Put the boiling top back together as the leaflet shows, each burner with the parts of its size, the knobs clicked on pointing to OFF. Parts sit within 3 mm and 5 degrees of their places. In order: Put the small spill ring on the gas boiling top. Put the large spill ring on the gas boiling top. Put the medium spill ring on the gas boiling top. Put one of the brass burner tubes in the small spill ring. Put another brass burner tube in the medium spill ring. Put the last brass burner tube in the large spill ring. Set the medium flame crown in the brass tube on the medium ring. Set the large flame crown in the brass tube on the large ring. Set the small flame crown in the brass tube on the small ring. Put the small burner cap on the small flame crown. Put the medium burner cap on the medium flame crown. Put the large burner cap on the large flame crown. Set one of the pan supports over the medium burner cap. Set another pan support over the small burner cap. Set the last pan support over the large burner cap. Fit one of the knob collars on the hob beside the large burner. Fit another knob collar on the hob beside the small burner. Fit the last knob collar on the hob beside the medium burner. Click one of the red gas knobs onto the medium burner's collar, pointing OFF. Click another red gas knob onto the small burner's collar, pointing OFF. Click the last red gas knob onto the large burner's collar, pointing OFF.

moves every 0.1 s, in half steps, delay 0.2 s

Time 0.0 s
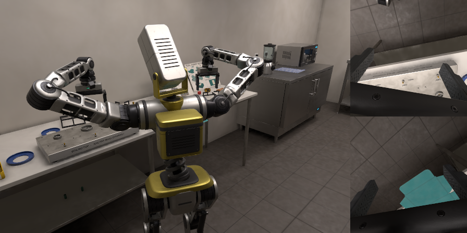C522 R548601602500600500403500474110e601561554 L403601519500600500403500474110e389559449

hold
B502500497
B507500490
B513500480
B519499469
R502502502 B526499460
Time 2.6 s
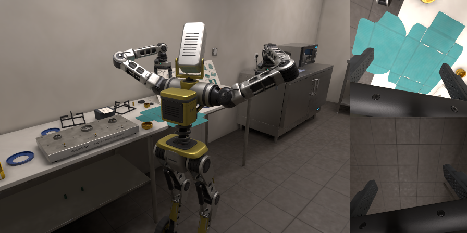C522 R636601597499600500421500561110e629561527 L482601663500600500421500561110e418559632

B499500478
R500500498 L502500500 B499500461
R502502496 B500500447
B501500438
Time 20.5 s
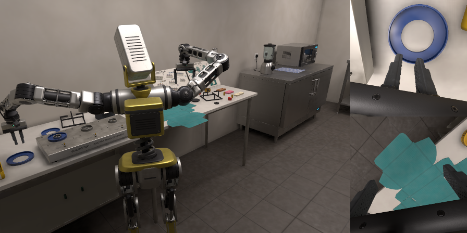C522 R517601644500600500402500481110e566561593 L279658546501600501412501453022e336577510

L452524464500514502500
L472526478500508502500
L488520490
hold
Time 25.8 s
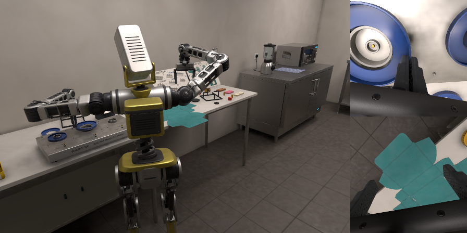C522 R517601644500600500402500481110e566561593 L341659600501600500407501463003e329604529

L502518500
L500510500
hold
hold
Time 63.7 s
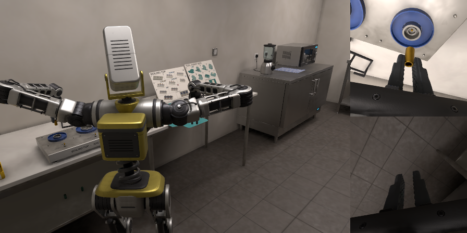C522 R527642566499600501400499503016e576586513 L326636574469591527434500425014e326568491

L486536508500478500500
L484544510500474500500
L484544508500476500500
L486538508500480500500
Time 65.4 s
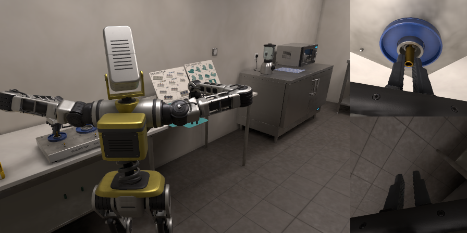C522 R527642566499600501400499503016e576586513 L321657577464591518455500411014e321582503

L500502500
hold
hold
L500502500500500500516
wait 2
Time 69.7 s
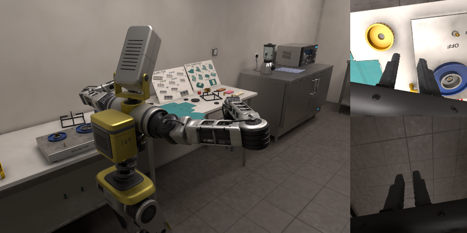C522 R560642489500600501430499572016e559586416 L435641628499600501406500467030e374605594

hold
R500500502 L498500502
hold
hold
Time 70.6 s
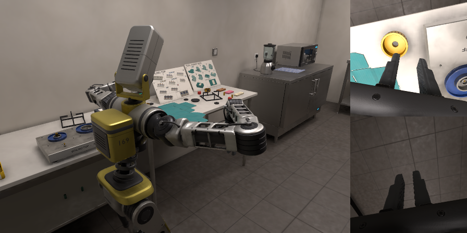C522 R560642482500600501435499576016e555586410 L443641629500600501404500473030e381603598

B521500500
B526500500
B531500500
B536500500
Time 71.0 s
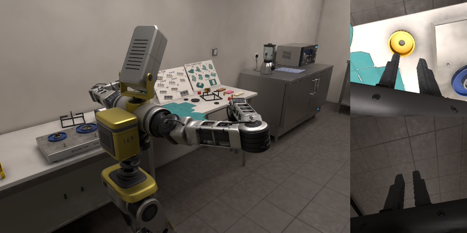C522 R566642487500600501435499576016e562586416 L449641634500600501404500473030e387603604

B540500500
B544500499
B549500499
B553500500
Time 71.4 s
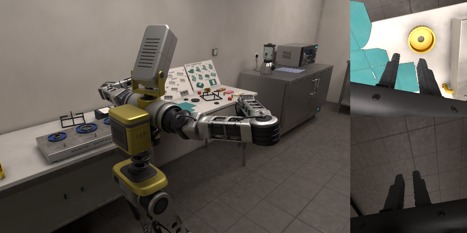C522 R579642498500600501435499576016e575586427 L462641645500600501404500473030e401603615

B556500500
B559500500
B562500500
B565500500
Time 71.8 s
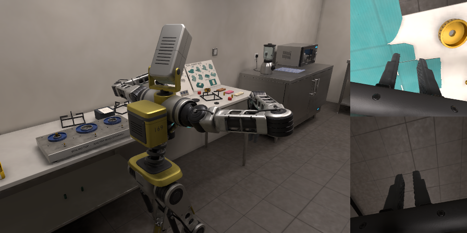C522 R595642511500600501435499576016e589586439 L478641658500600501404500473030e415603627

B568500500
B569500500
B570500500
B571500499
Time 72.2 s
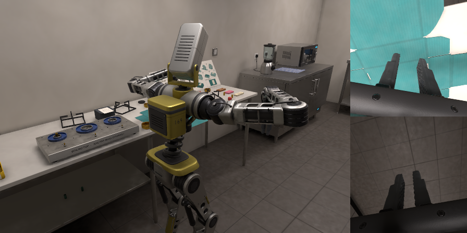C522 R617642530500600501435499576016e611586458 L500641677500600501404500473030e437603646

B573500499
B573500500
B572500500
B571500500
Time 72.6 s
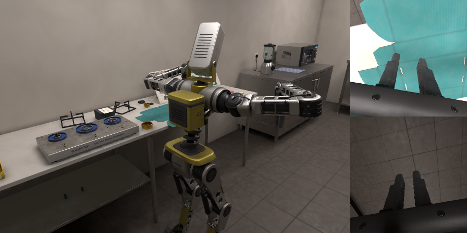C522 R644642553500600501435499576016e642586483 L527641700500600501404500473030e468603672

B571500500
B570500500
B567500500
B565500500
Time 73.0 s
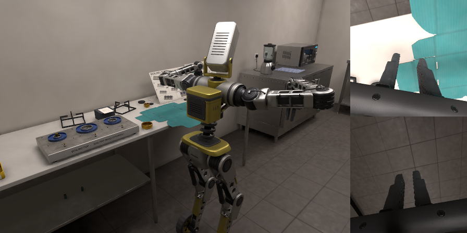C522 R669642574500600501435499576016e666586504 L552641721500600501404500473030e492603692

B563500499
B560500499
B557500500
B553500500
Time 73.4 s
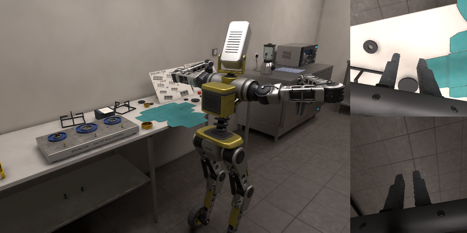C522 R691642592500600501435499576016e687586522 L574641740500600501404500473030e514603711

B549500500
B545500500
B541500500
B536500500
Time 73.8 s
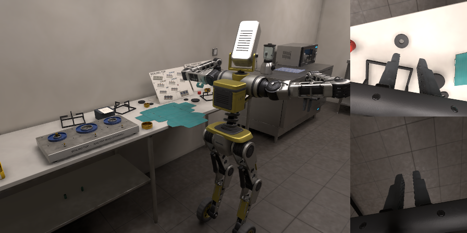C522 R708642607500600501435499576016e704586536 L592641755500600501404500473030e531603725

B531500500
B526500500
B521500500
B516500500
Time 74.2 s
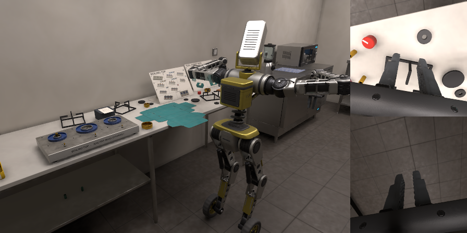C522 R720642617500600501435499576016e715586546 L604641765500600501404500473030e542603734

B511500500
B506500500
hold
hold
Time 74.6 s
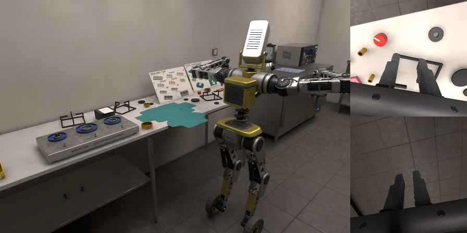C522 R725642621500600501435499576016e719586549 L608641769500600501404500473030e546603738

hold
hold
L502502504500500500504
L506508524506504502500
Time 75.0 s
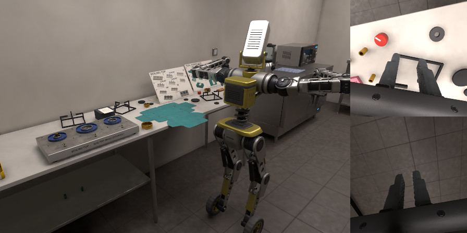C522 R725642621500600501435499576016e719586549 L608641769500600501404500473030e546603738

L510518550512508504500e526534512
L516528576518512504500e538536516
L521530596524514504500e548540518
L523534604526516504500
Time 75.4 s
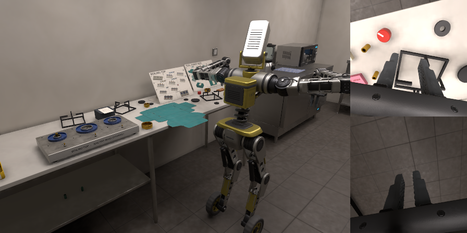C522 R725642621500600501435499576016e719586549 L610643774498600505403499476034e549608739

L523534606526516504500
L523536604526516504500
L523536600526514502500
L521538588524514500500
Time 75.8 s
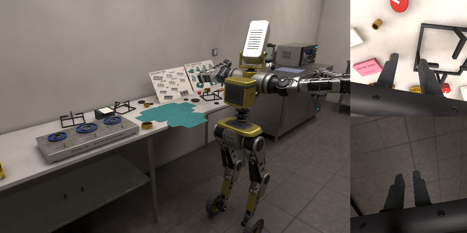C522 R725642621500600501435499576016e719586549 L615651796497597523401500487034e560616743

L518538570520512500500
L510534544512506500500
L504528522506502500500
L502516510504502500500
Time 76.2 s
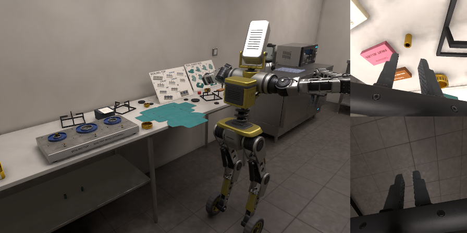C522 R725642621500600501435499576016e719586549 L620660816499592539400500498034e570622745

hold
hold
hold
L498518498
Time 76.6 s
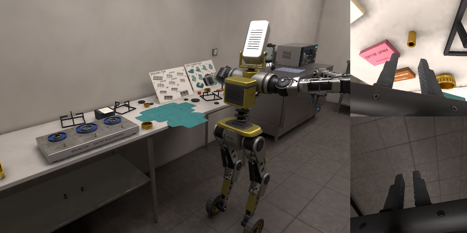C522 R725642621500600501435499576016e719586549 L620663818499591541400499499034e571622744

L498536496
L500538496
L500534498
L500528500
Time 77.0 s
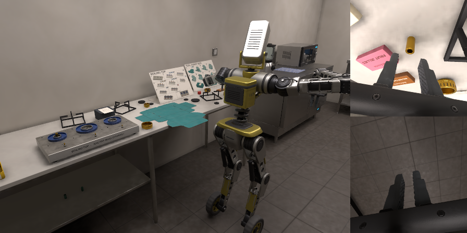C522 R725642621500600501435499576016e719586549 L620669818499591541400499499034e570624744

L500522500
L500512500
hold
hold
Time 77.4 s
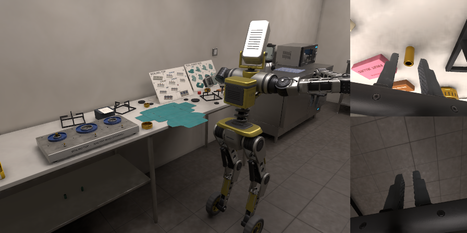C522 R725642621500600501435499576016e719586549 L620673818499591541400500499034e570626743

L500498500500500500466
hold
hold
hold
hold
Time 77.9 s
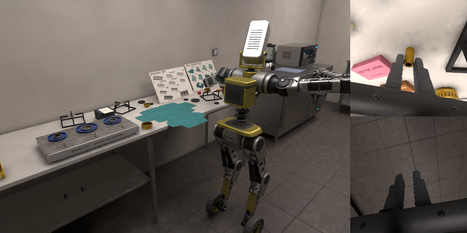C522 R725642621500600501435499576016e719586549 L620673818499591541400500499015e570626743

hold
L494478500
L488452500
L474428500
L460414500
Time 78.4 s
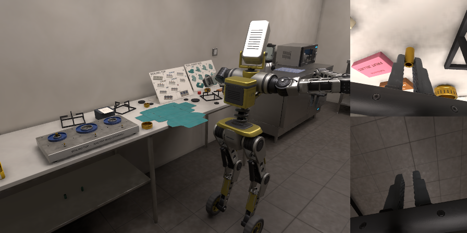C522 R725642621500600501435499576016e719586549 L618668818499591541400500499015e569624743

L452408500
L450408498
L452416500
L460430500
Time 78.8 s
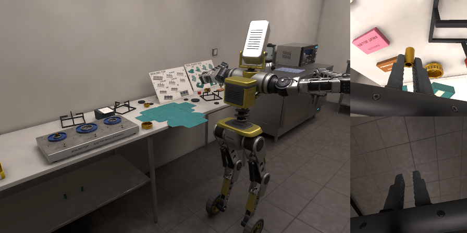C522 R725642621500600501435499576016e719586549 L608648818499591541400500499015e561616744

L472450500
L480468500
L490484500
hold
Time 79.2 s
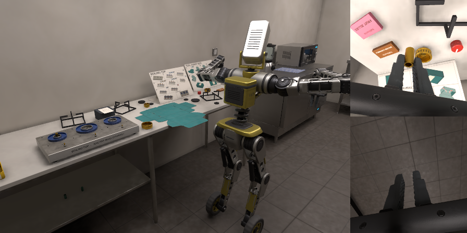C522 R725642621500600501435499576016e719586549 L602637817499591541400499499015e558612743

hold
hold
B497500504
B488500517
B477499535
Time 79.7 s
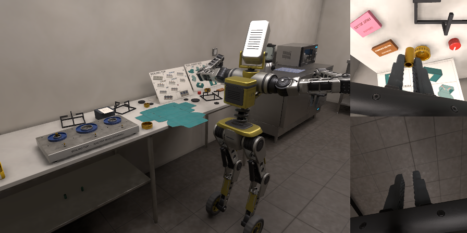C522 R725642622500600501435499576016e719586549 L600636817499591541400499499015e557611743

R496498500 L492498498 B467498550
L492498498500500498500 B460498558
B458498561
B460498559
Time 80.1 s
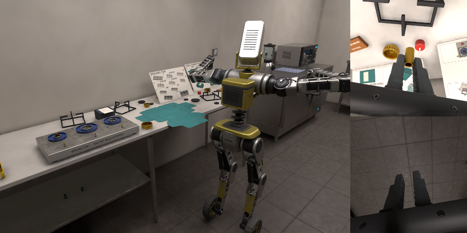C522 R715642628500600501425499566016e719586555 L564636804493591540401500485015e531611724

B467498550
B476499536
L504500502 B488500519
L506502504 B498500507
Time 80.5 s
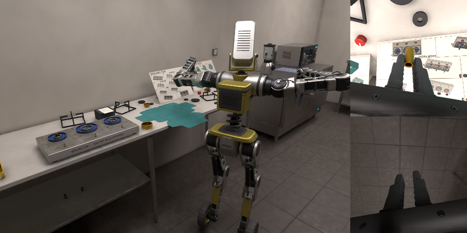C522 R702642633500600501416499554016e718586562 L525636783488591539405500470015e506610700

R502502500 L506502504 B502500508
R502500500 B501500518
B500500528
R498498500 L496500498 B499500537
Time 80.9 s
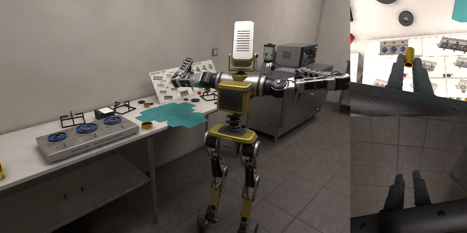C522 R701642635499600501414499552016e719586564 L521636782486591538406500467015e505611698

B499500545
L498500500 B500500553
R498500500 B500500559
L498500500 B500500565
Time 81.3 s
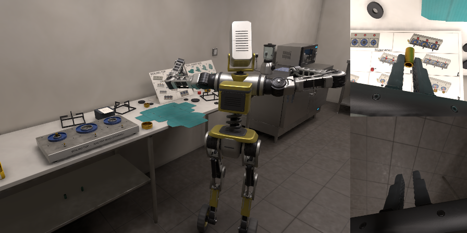C522 R695642650499600501408499539016e723586583 L496636769481591536411500454015e491611683

R500500502 B500500569
B500500573
B500500577
L500500498500498500500 B500500579
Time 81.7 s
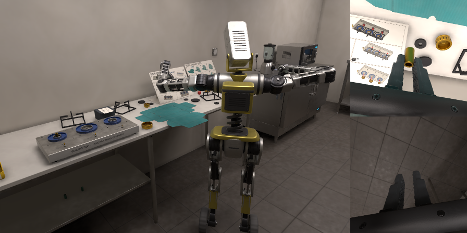C522 R685642668499600501402499521016e725586604 L467636748475591532421500438015e480611666

B500500579
B500500578
B500500577
B500500575
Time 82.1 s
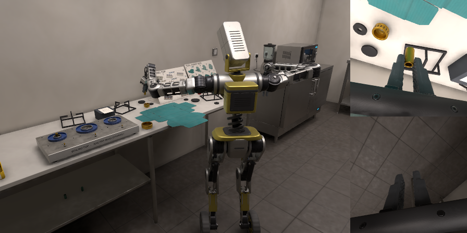C522 R664642691499600500400499494016e719585643 L433636708467591524442500419015e466610628

B500500571
B500500566
B500500560
B500500554
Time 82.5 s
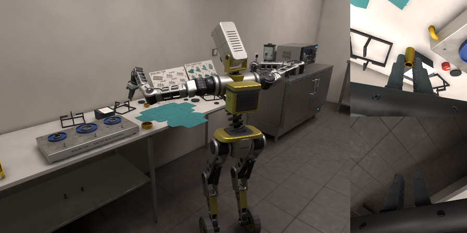C522 R645642703499600500403499474016e710585664 L415636674463591517459500409015e464610606

L500500502 B500500546
R502500498 B500500538
B500500530
L500498502 B500500522
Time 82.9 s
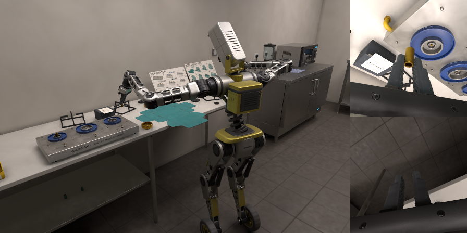C522 R629642709499600500409499459016e698585682 L406636645461591511474500404015e465611584

B500500512
R502500500 L502500502
L502500502
hold
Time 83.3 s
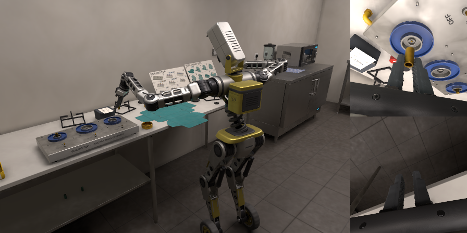C522 R623642711499600500411499454016e693586689 L404636634460591509479500402015e467611576

L500500500500502500500
hold
L500500500
hold
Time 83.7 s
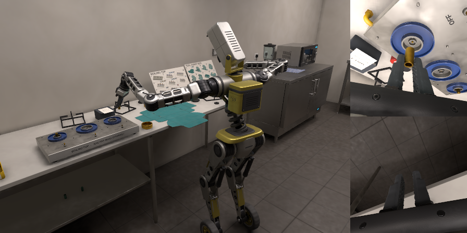C522 R624642711499600500411499454016e693586689 L404636635460591509478500402015e467611576

hold
L486512500
L472524500
L458538502
L450544500
L456544500
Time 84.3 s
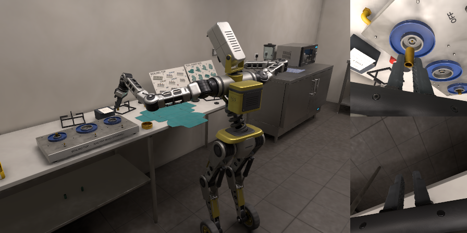C522 R624642711499600500411499454016e693586689 L400640635460591509478500402015e467613579

L466538500
L478528502
L488520500
L496510500
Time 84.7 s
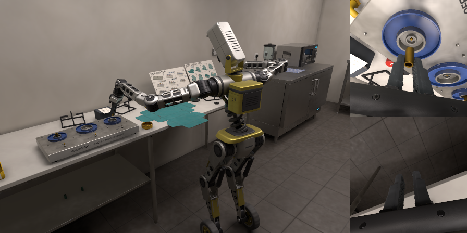C522 R624642711499600500411499454016e693586689 L391649635460591509478500402015e467615585

L498504500
hold
hold
L502512500
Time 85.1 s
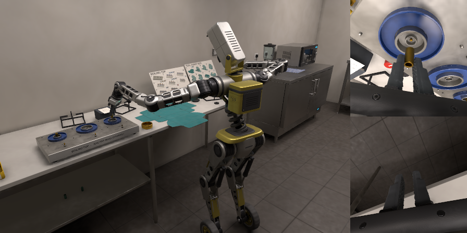C522 R624642711499600500411499454016e693586689 L390651635460591509478500402015e467615585

L502526500
L502528500
L500522500
L500516500
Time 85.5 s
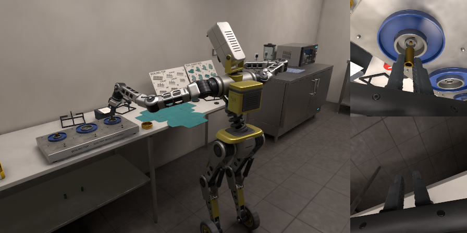C522 R624642711499600500411499454016e693586689 L390655635460591509478500402015e467617584

L500514500
L502510500
hold
hold
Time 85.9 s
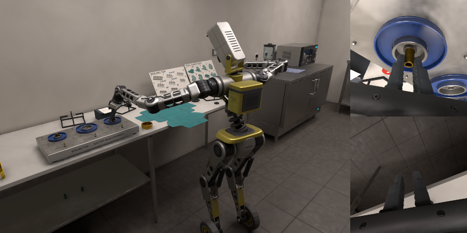C522 R624642711499600500411499454016e693586689 L390658635460591509478500402015e468618584

L502500500500500498515
hold
hold
hold
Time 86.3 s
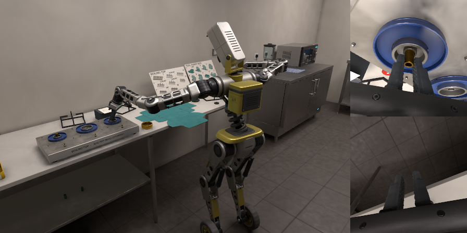C522 R624642711499600500411499454016e693586689 L391658635460591509478500402028e468618584

R500500504500500500518 L498496500
R504504524504506502500 L500480500
R506510550506510504500 L506464500
R510516578510516504500 L532458502498500498500
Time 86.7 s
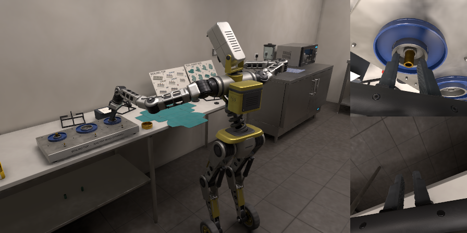C522 R624642711499600500411499454017e693586689 L391658635460591509478500402030e468618585

R511518596514520504500 L562462506498500494500
R513520604514522504500 L584474507498500490500
R513520606514522504500 L598486507498500486500
R513520606516522504500 L604492509498500486500e502482462
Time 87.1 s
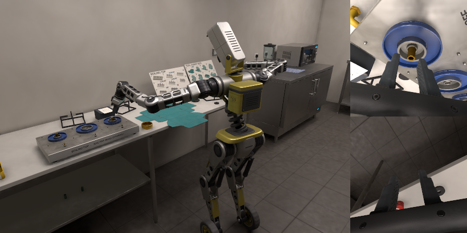C522 R626645730496600509406499467034e691587691 L400649636463592508478500402030e468615578

R513518606516522504500 L604492509496500486500
R515518604516520504500 L604492507496500486500
R515518606516520502500 L604494509498500486500
R515520606516522500500 L606494509498500486500
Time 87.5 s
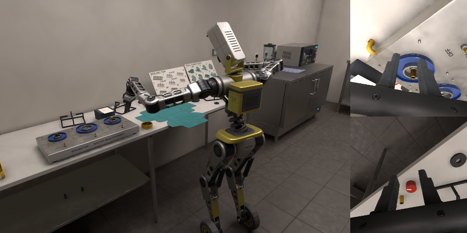C522 R629650753496598520401499483034e685586697 L423647637472596506478500402030e468612571

R513520606518522500500 L606494509496500484500
R513520606518522500500 L604492507496500484500
R513520602516522500500 L604492509498500486500e498496506
R511524588514518500500 L606492509498500486500e498498508
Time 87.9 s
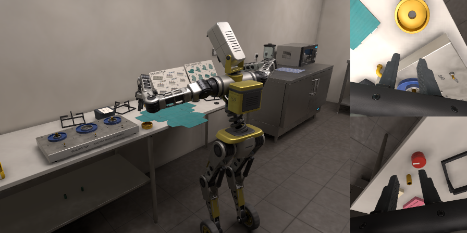C522 R633654777500595532400500499034e674588704 L446645639481598504478500402030e469611569

R510528570512514500500 L604492509498500486500e496496514
R506528546508510500500 L604492509498500486500e494492520
R502524522 L602492509496500486500e492494526
R500512508 L590494507496500486500e494500532
